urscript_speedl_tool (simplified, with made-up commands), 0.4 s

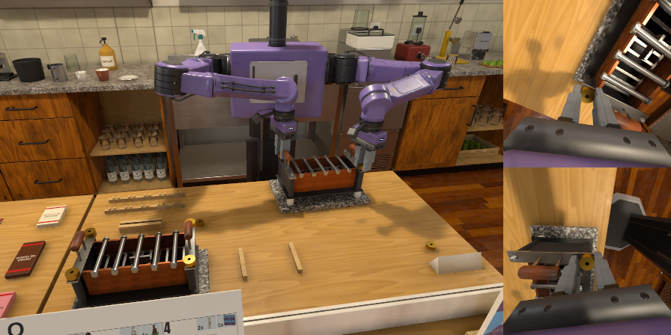R 101 496 974, 0 100 0, -39 0 92, 28. L 349 497 893, 0 100 0, -48 0 88, 24. Base. Camera 636, 0 49 87, 100 0 0

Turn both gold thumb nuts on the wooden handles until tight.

right: speedl(in_tool([0.002, 0.000, 0.001, 0.00, 0.00, -2.20]), a=5)
right: rq_move(146)
left: speedl(in_tool([0.000, 0.000, 0.000, 0.00, 0.00, -2.21]), a=5)
left: rq_move(150)
set_base([0.000, 0.000, 0.000])
